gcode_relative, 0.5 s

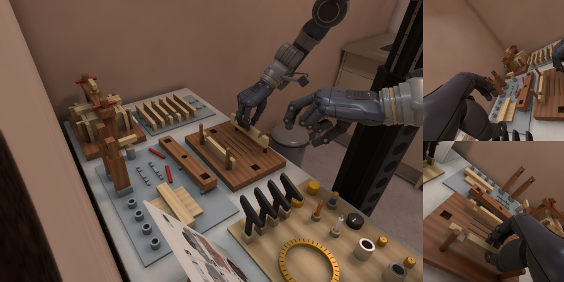R 427 -73 93, 14 3 -99, 97 17 14, 7, tips 14 36 125, 24 57 126, 6 58 125, -10 43 56, -22 42 51. L 463 206 255, 33 -34 -88, -61 63 -47, 46, tips 15 -16 124, 24 -78 125, 6 -78 125, -10 -40 66, -22 -39 60. Base. Camera 788 543 549, -29 -75 -59, -93 36 0

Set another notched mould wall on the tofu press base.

T1 G91 G1 X-0.3 Y0.5 Z-28.6 A0.0 B0.0 C0.0 S0.0
T2 G91 G1 X0.0 Y0.0 Z0.0 A0.0 B0.0 C0.0 S46.7
